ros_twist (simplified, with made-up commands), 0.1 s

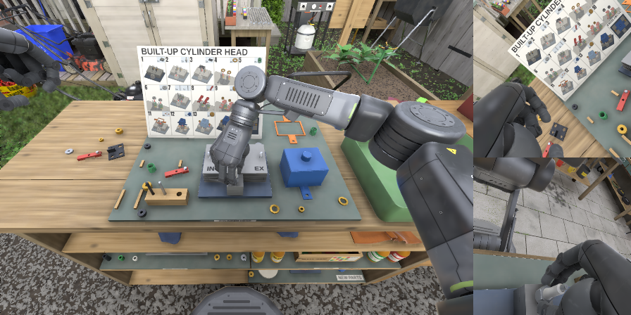R 380 6 94, 0 1 -100, -86 51 1, 18, tips 15 29 124, 24 63 126, 7 62 126, -10 40 66, -21 39 60. L 366 334 319, -1 1 -100, -97 26 1, 17, tips 17 -24 106, 17 -70 108, 6 -44 74, -10 -40 66, -22 -39 59. Base. Head 0 45. Camera 73 2 494, 68 0 -73, 0 -100 0

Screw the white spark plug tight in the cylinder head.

right_twist: {linear: {x: 0.000, y: -0.008, z: -0.002}, angular: {x: -0.04, y: 0.01, z: -0.22}}
right_gripper: {position: 0.015}
right_thumb: {thumb_x: 0.010, thumb_y: 0.050, thumb_z: -0.009}
right_index: {index_x: 0.001, index_y: 0.030, index_z: -0.008}
right_middle: {middle_x: -0.010, middle_y: 0.018, middle_z: -0.007}
right_ring: {ring_x: 0.000, ring_y: 0.000, ring_z: 0.000}
right_little: {little_x: 0.000, little_y: 0.000, little_z: 0.000}
left_twist: {linear: {x: -0.001, y: -0.003, z: 0.001}, angular: {x: 0.00, y: 0.00, z: 0.00}}
left_gripper: {position: 0.018}
left_thumb: {thumb_x: 0.000, thumb_y: 0.000, thumb_z: 0.000}
left_index: {index_x: 0.000, index_y: 0.000, index_z: 0.000}
left_middle: {middle_x: 0.000, middle_y: 0.000, middle_z: 0.000}
left_ring: {ring_x: 0.000, ring_y: 0.000, ring_z: 0.000}
left_little: {little_x: 0.000, little_y: 0.000, little_z: 0.000}
cmd_vel: {linear: {x: 0.000, y: 0.000}, angular: {z: 0.00}}
head: {pan: 0.00, tilt: 0.00}
